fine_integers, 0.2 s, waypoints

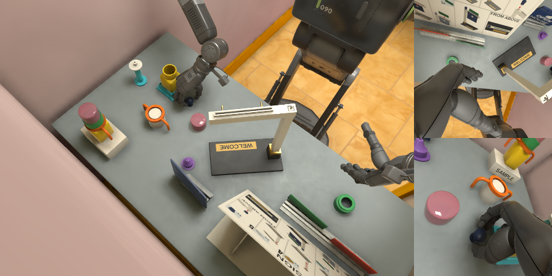R 396 -306 853, 0 0 -100, 89 -46 0, 35, tips 15 21 124, 24 70 125, 6 73 125, -10 40 66, -22 39 59. L 422 216 1165, -55 -70 -45, -45 -20 87, 96, tips 15 12 123, 21 -106 124, 4 -106 125, -13 -107 122, -28 -104 102. Base. Camera 852 111 1826, -34 -26 -90, -59 81 0
39577,-30574,85295,26819,16357,-22,3508,1537,2134,12423,2404,7028,12543,610,7256,12492,-972,3975,6624,-2154,3941,5925,42206,21576,116537,18424,-8840,-2768,9600,1507,1199,12309,2111,-10566,12424,395,-10619,12530,-1256,-10691,12154,-2809,-10442,10219,0,0,0

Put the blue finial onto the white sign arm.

39574,-30581,85302,26820,16352,-18,2799,1535,2429,12424,2406,6572,12469,610,6856,12492,-975,3967,6624,-2132,3937,5896,42202,21573,116545,18414,-8837,-2769,9600,1505,1195,12310,2112,-10562,12425,395,-10616,12531,-1257,-10691,12154,-2810,-10440,10220,2,-5,-2
